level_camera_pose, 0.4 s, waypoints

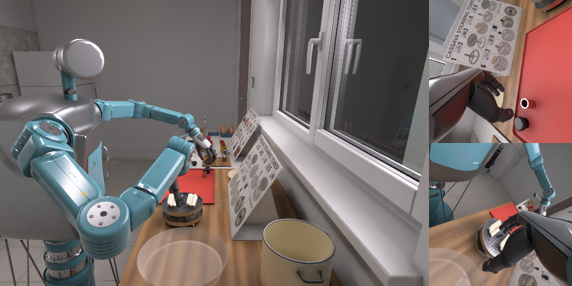R -128 423 791, 7 100 5, -32 -2 95, 81, tips 15 -2 124, 21 95 125, 4 95 125. L -37 468 1269, 17 96 21, -78 0 62, 45, tips 15 -17 124, 22 -77 126, 4 -77 125. Base. Camera 573, 0 29 96, 100 -1 0
R468606448507600505468498595081t500500500i500500500m500500500 L491617567517596521422500562045t500500500i500500500m500500500 B500500500

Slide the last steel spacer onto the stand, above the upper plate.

B500457532
